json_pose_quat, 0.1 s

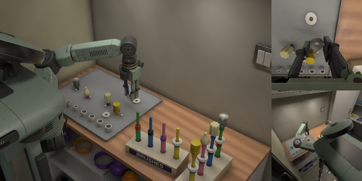R 682 12 92, 0 0 -100, 0 -100 0, 35. Base. Camera -240 -874 993, 60 56 -57, 67 -74 -2
{"arm": {"position": [0.682, 0.012, 0.092], "rotation": [0.000, 1.000, 0.001, 0.001], "gripper": 0.035}, "base": [0.000, 0.000, 0.000]}

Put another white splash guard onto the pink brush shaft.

{"arm": {"position": [0.669, -0.026, 0.130], "rotation": [0.000, 0.999, -0.038, 0.001], "gripper": 0.030}}
